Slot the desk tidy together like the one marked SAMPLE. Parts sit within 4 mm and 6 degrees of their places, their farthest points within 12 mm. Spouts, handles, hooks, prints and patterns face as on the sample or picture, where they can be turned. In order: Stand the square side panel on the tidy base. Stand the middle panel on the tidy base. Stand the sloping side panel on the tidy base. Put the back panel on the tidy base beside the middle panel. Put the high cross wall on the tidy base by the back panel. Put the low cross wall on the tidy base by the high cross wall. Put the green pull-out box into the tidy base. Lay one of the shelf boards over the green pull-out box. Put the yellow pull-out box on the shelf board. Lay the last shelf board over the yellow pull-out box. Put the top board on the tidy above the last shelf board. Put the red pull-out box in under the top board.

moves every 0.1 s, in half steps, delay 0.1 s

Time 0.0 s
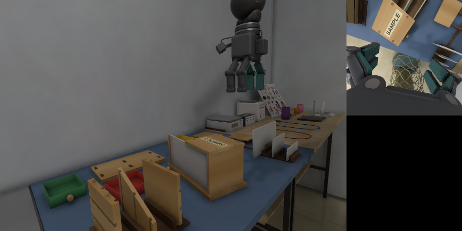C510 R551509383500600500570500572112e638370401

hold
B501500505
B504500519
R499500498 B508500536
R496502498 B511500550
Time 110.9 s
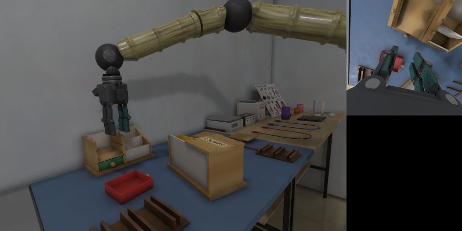C510 R452534407500600499560500580040e563440437

R536496543504446502540
R542508549504440502540e534492562
R544514552504436502533e538498568
R547518553507434503500e542498566
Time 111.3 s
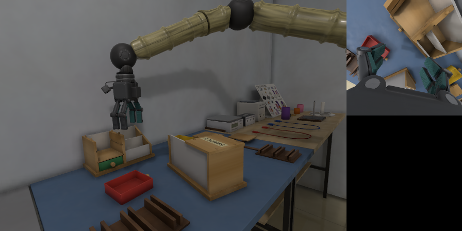C510 R460535416498600502525499597101e568437446

R547516553507434503500
R546516551506434501500
R544518552507434500500
R547518553509434499500e542504556
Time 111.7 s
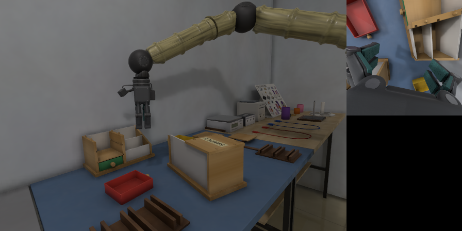C510 R471539429494600505468493595112e580437463

R547516553510434501500e544508559
R546516554510434501500e547508555
R544518552509434499500e545508549
R546518551511436498500e543508546
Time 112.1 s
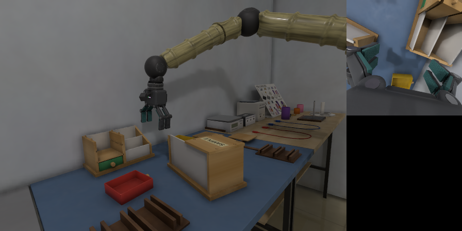C510 R481543441490599508426487566112e590438475

R547516553511436498500e548506547
R547516553512436497500e547508545
R546516554512434497500e548508543
R544518552512434497500e548508540
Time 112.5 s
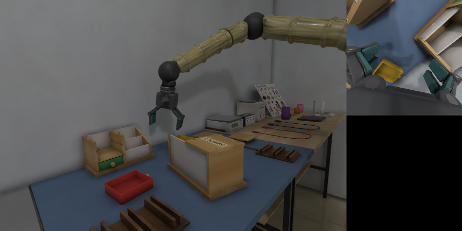C510 R492547453487598512403485521112e601440485

R546518551514436496500e550510539
R546516551514436496500e549510537
R546516551516436494500e551508536
R546516551516436494500e551508533
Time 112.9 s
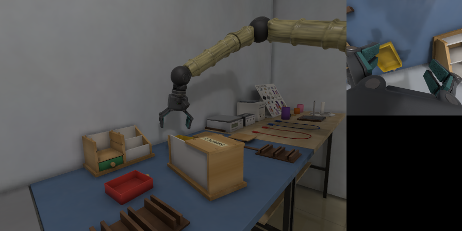C510 R501550463484598514404487476112e610441492

R546516551514436493500e552506530
R539514548514444493500e547508527
R533516538513454494500e536510522
R523524523509468496500
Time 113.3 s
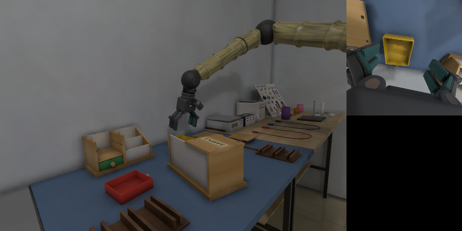C510 R511555475481597517426498432112e623444500

R513528513506482498500
R505520504
hold
hold
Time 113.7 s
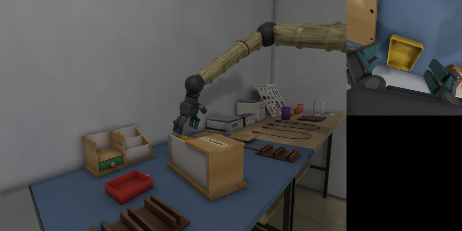C510 R513559477480596518432500427112e623445501

R500498500500500500500
hold
hold
hold
R501514497499500498500
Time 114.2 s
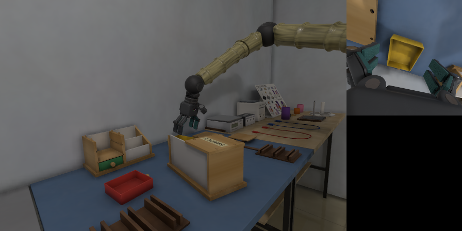C510 R513559477480596518432500427112e623445501

R502530499
R500544500499500498500e489524502
R499546498
R502542499
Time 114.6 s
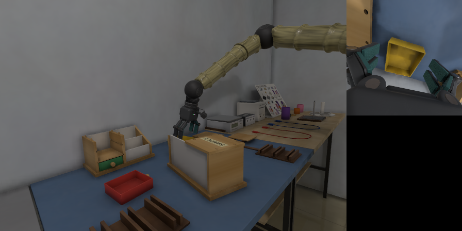C510 R513568477481597517432500427112e620449501

R502530499
R499516498
hold
hold
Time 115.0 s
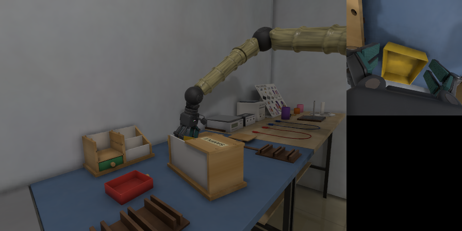C510 R513572477481597517432500427112e619451500

R502498499500500500473
hold
hold
R500500500
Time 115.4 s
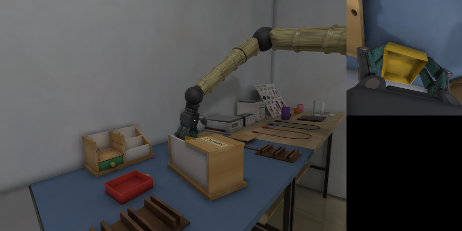C510 R513572477481597517432500427092e619451500

hold
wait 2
R500500500500500500490
hold
hold
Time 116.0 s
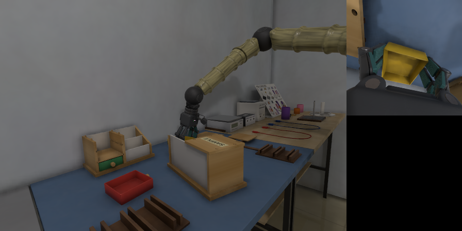C510 R513572477481597517432500427092e619451500

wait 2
R501482497
R501464497500502500500e511488502
R498462494500512500500
R497472488497524499500
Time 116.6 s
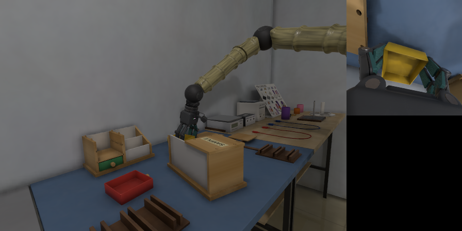C510 R513568477481597517432500427092e620449501

R495486482495540496500
R493494478495552496500e469496482
R492498474496560498500e461498478
R494500473496562498500e459494475
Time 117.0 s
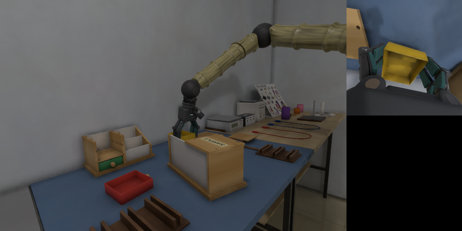C510 R512564474488598519414499450092e616447498

R494500473498562497500e458494473
R493500471501562497500e458496473
R493498471503564498500e456496470
R492498474505564497500e457494468
